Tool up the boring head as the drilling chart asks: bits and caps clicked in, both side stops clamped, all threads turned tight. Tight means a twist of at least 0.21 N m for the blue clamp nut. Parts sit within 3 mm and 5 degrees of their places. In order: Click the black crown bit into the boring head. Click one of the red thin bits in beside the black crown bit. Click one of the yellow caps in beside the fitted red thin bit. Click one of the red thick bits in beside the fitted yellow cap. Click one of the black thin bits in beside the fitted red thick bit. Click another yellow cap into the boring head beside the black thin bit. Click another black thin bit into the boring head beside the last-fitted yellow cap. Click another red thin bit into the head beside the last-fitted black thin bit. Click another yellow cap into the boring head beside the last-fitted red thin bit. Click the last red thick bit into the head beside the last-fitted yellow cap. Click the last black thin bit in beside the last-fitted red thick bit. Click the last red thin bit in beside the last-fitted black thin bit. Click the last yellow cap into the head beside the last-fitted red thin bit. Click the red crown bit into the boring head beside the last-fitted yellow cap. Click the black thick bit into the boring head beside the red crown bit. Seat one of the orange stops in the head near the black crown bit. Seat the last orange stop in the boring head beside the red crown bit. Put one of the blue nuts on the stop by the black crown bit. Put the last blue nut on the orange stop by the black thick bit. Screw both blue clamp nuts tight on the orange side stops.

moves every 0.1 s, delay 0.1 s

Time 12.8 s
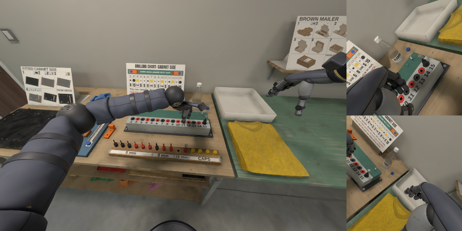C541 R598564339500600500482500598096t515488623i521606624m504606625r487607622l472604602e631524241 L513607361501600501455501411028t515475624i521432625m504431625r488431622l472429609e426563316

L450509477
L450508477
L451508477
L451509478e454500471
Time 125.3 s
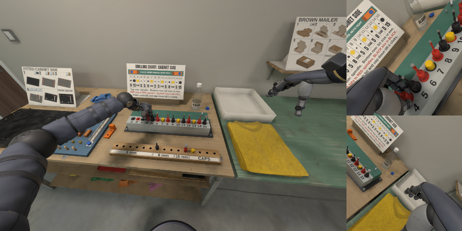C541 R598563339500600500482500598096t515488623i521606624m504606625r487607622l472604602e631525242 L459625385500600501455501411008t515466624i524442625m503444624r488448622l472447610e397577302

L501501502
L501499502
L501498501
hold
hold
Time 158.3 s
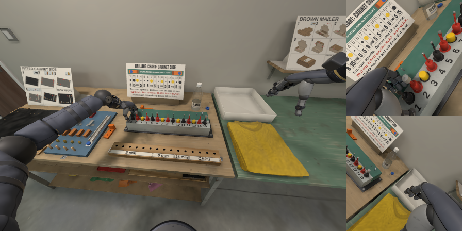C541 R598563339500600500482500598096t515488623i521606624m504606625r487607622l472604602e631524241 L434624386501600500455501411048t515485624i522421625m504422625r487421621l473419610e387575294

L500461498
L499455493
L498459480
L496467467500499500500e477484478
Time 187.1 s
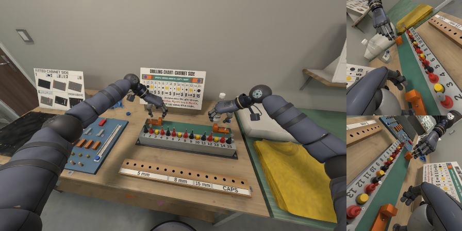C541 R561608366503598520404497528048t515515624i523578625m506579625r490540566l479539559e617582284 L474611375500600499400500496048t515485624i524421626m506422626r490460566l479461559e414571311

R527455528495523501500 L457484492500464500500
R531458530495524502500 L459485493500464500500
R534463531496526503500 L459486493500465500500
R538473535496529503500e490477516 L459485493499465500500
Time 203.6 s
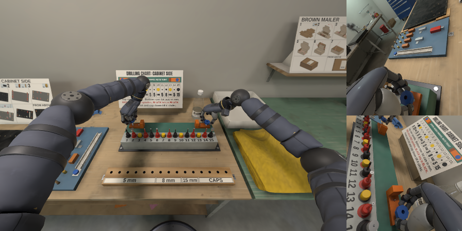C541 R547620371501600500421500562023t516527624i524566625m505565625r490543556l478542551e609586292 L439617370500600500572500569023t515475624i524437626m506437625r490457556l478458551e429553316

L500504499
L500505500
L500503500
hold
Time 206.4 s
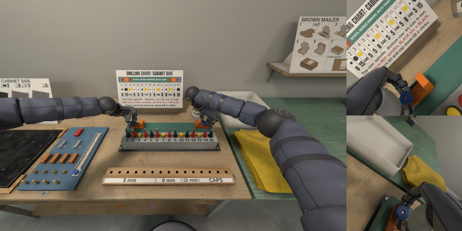C541 R547621371501600500600500490023t514527625i523566625m506566625r490543556l478542551e576566315 L440621370500600500475500403022t517474624i524438625m506436626r490457556l478458551e384543291

R500499501500530500500e476487505 L500499499500529499500e492521496
R500498501500531500500e475490504 L500499499501531499500e492532497
R500499501500532500500e475493502 L500499499500532500500e495537500
R501499501501523500500 L500499499500523500500i499508498
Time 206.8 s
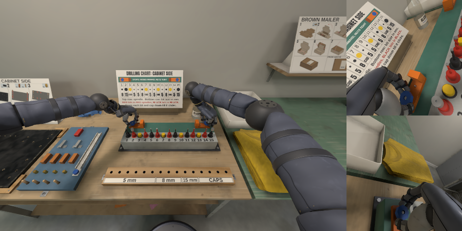C541 R547621371501600500585499448023t514527625i523566625m506566625r490543556l478542551e566561318 L440621370500600500436500423022t516474624i523438625m506436625r490457556l478458551e381551289

R501498501501511501500 L500499500500511500500
Lt499485496m500508497
Rt506517495 Lt499483496m500509497
Rt506515496i499490497m500493498 Lt499484496i499507498m500508497
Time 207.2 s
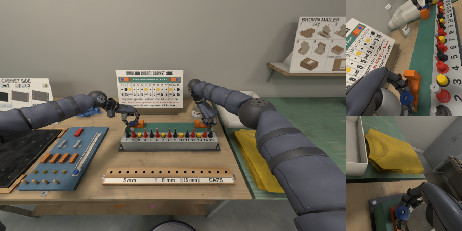C541 R547621371500600500572500431023t514527625i523566625m506566625r490543556l478542551e562560318 L440621370500600500421500438022t516475624i524438625m506436625r490457556l478458551e381557290

R500499501500499500500t502507499i499496499m500497499 L499499500500499500500t500493498i499503499m500504499
R500499500500498500500t499500500i499500500m500501500 L498499500500498500500t500501500i500499500m500499500
R500499500500498500500t499498500i500502500m500502500 L498500500500497501500t500502500i500498500m500498500
R500500500500497500500t500497500i500503500m500503500 L499500500500496501500t500503500i500497500m500497500
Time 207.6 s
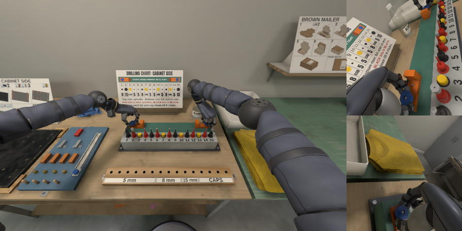C541 R547621371500600500573500432025t514526625i523567626m506566625r490543556l478542551e562560318 L440621370501600500422501437024t516475624i524437626m506435626r490457556l478458551e381557289

R500500500500488500500t500496500i500504500m500504500e507493500 L499500499500488500500t500504500i500497500m500497500
R500500500500477500500t501495500i500505500m500506500r500499502l500499501 L499500499500477500500t500505500i500491500m500493500r500501502l500501501
R500499499500470500500m500504500r500499504l501498505 L500500499500470500500t499502500i499491499m500494499r500502506l500501503
R500499499500468500500r500499504l500498504e518480497 L501500499500468500500i499493499r500502504e500494499
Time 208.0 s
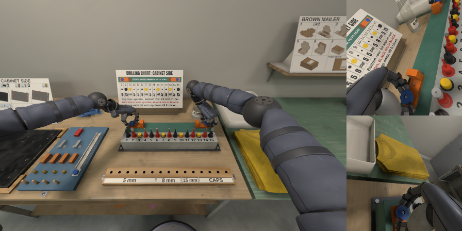C541 R547621371500600500584500446034t514522625i523571626m506571625r490543556l478542551e565557318 L440621370500600500435500424033t516479625i524431626m507430626r490457556l478458551e380554288

R501499500500468500500r500498506l501498504 L502500499500467500500i500498500r500503504l501502506
R500500500500467500500l501498503e519481495 L501500500500465500500i500501500r500502504l501501503
R500500500500463500500t500501500r500499505l501499503 L500499501500460500500l500500503
R501500500500458500500r500500502 L500499501500456500500i500501500l500500502
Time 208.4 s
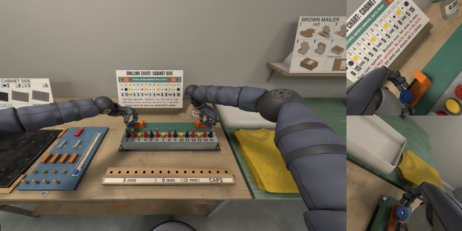C541 R547621371500600500600500491038t515520625i523573626m506573625r490540563l479539556e573550316 L440621370500600500478500402039t515480625i524425625m507426625r490460562l478461557e381552289

R501500500500454500500r500500502l500500501 L501500500500452500500r500500502
R501499500500452500500l500500501 L501500500500449500500e531501528
R500500500500451500500 L501500500500448501500r500499501l501500501
R500500500500450500500l500501501 L501499501500448501500r500499501
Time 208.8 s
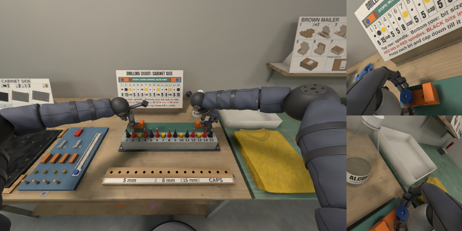C541 R547621371500600500584500555037t515521625i523573626m506573625r490540566l479538558e587545312 L440621370501600500545500411038t515480625i524426625m506426625r490461565l478461559e389553298

R500500500500450500500e539496477 L501500500499448500500e540506526
R500499500500450501500 L500501499499448500500
R500500499499451501500e532499477 L500500499499449500500
R501499500500453501500 L501502499498450500500e539505518
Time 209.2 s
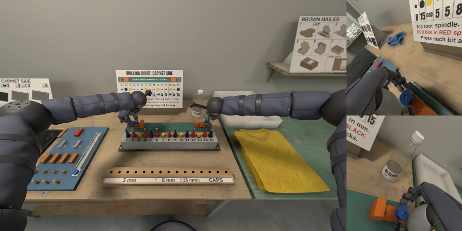C541 R547621371501600500524500597037t515521625i523573626m506573625r490540566l479539559e602543302 L439621370501600501594500467038t515480625i524426625m506426625r490460566l479461559e405555308

R501499501500459501500e513499489 L501501499499456500500e537494514
R501500501500466501500e507500494 L500500499499464500500e531490510
R501500501500470501500e504499496 L500499500500469500500e526492507
R501499501500471500500e507510496 L500500500500470500500e525497505
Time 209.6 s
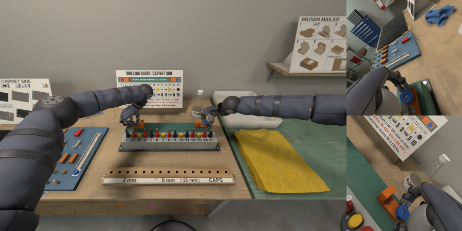C541 R547622370501600499464501593037t515521625i523573626m506573625r490540566l479539559e609543296 L440621370500600500595500530038t515480625i524426625m506426625r490460566l479461559e419555314

R500499501500471500500e505513498 L500500500500470500500e523501505
R501500500500471500500e508531497 L500499500500472500500
R500499501501480501500 L500500500500481500500
hold
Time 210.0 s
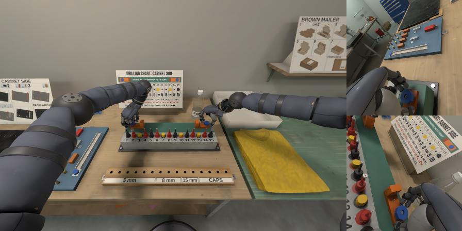C541 R547621371501600500429500570037t515521625i523573626m506573625r490540566l479539559e612549296 L440621370500600501573500568038t515480625i524426625m507426625r490460566l479461559e429555316

R499499500500498500500
hold
hold
Rt500504500i500497500m500498500 Lt500497500i500502500m500502500
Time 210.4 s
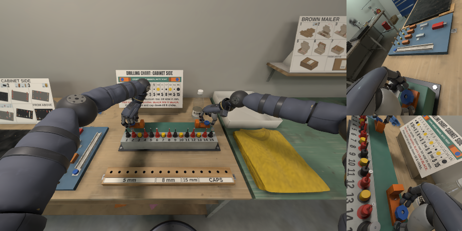C541 R547621371500600500424500565037t515521625i523573626m506573625r490540566l479539559e613552296 L440621370500600500569500573038t515480625i524426625m506426625r490460566l479461559e430556317

R501500499500501500500t500506500i500494500m500495500 L500500500t500495500i500504500m500505500
Rt500506500 L499500500500501500500t500495500i500504500
R500499499500501500500t500506500i500494500m500495500 Lt500495500i500504500m500505500
R500500500500501500500t500506500i500499500m500495500 L500500500500501500500t500495500i500504500m500505500
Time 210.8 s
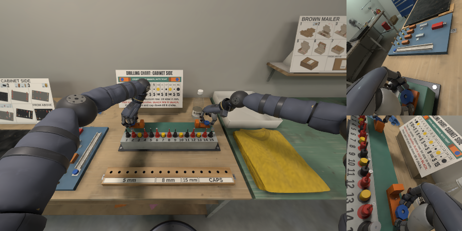C541 R547621371500600500424500565028t515526625i523569626m506569625r490540566l479539559e613552295 L440621370500600500569500572031t515476625i524430625m506430625r490460566l479461559e430556316

R500500500500501500500t500502499i500498499m500499500 L500500500500501500500t499500500i500504500m500505500
R500500500500502500500t501508497i500495498m500497498r500500499l500500499 L500499499500502500500t500501500i500504500m500499500
R500500500500506500500t501514496i499491498m500495498r500500497l500500497 L500500500500506500500t500495499i500501500m500502499
R500500500500516500500t501513497i499493499m500495498l501500497 L500500500500516500500t501487497i499503499m500504498r500500498l500500498
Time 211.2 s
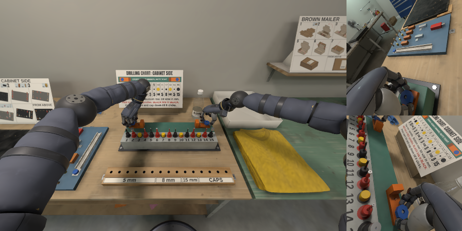C541 R547621371500600500426500567026t515527625i524568625m506568625r490540566l479539559e613552295 L439621370500600500571500571027t515475625i524433625m507433626r490460566l479461559e429556316

R500499499500525500500r500500497 L500500500500526500500t501485496i499504499m500506498r500500497
R499499499500530499500t502512497i499493498r500500497l501501498e498490501 L500499499500531500500t500487497l500500497e482484495
R499499500500533500500t503511497l500500498 L499499499500533500500t499487497i499505499m499507498r500500497
R499499500501534500500t504512497i499492498r500500497l500500498 L499499499500534500500t499488497m499506498r500500497l501499498
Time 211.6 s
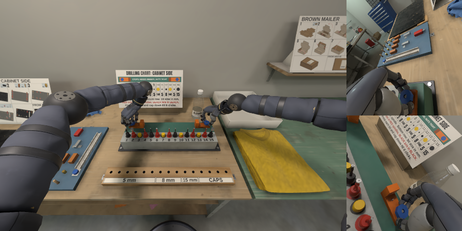C541 R547621370501600499450501587023t513529624i524567626m506567625r490540562l479540556e612548295 L440621370500600500590500544024t517472624i524434625m507433625r491460563l479461557e424552315

R499499500501538500500t504514496i498492498m500495498r500500497l500500498 L499499500500539500500t499486496i499506498m500507498l501499498
R499499500500545500500t503511497i498493498m500497499l500501498e480499517 L499499500500546500500t499484495r499500497l500499498e471483488
R499499501500550500500t503513497i498492498m500496499r500501498l500501498 L499499499500550500500t499483495i500507498m500507497l500500498
R499499501501551499500t503515496i499491498m500495499l500501498e466499525 L499499500500551500500r500499497l500500498e466485482
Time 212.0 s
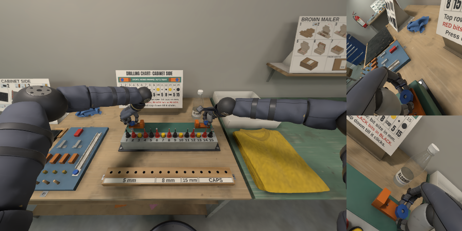C541 R547622370500600499504501600023t514529624i524567626m506566624r491540559l479540553e608548299 L439621370500600500599500487023t517472624i523434625m506434625r490460560l479460555e413546311

R500499501501551499500t504517495i499490497m500495498r499501498 L499499500500551500500t498484495m500508497l500500498
R500499501500551500500i499491498r499501499l500501499e461504523 L499499500500551500500e461492475
R500499501499551500500 L499499500500552499500i499506498r499499499l500499498
R500499501500551500500r500502499 L499499500500552499500
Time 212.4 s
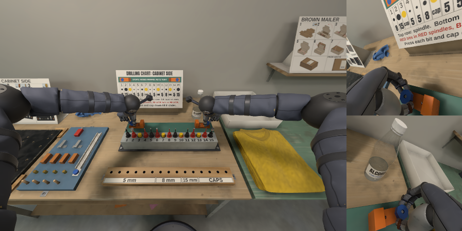C541 R547621371500600501571500571023t514528624i524566625m506565624r490541557l478541551e593549309 L440621370500600500563500423023t517472624i524435625m506434625r491459557l479459552e399541303

R500499501500548499500e463510515 L499499500501548499500e466510474
R501499501499543500500 L499499500501543500500r500499499
R501499501499540500500 L499499500500540500500
R501499500500535500500t507518495e472502507 L499499500500536499500e492500492
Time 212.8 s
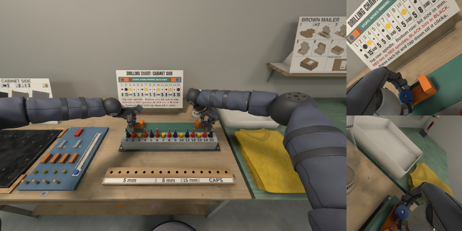C541 R547622370500600500600500510023t513528624i524566626m506566624r490543556l478542551e579553315 L440622370499600500498500400023t516471624i524434625m507433625r490458557l478458551e386544292

R501499500500531500500e474495505 L499499501500532499500e496497495
R501499501500530500500 L499499501500529499500e495511497
R502499501500530501500 L500499501500529499500e492529497
R502499501500531501500 L500499501500531499500e494536499
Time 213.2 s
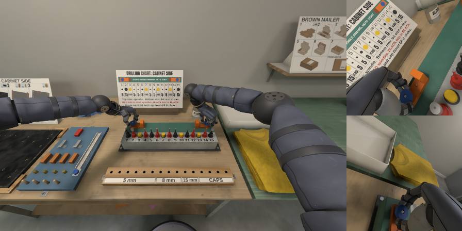C541 R547621371501600500593499463023t514528624i524566626m506565624r490543556l478542551e568554318 L440621370499600500450499413023t516471624i524434625m507433625r490458556l478458551e382545290

R502499500500529500500 L500499501501529499500t498487496r500499500
R502499500500518500500 L500498501501518499500t498485496
L500498501500507500500
hold
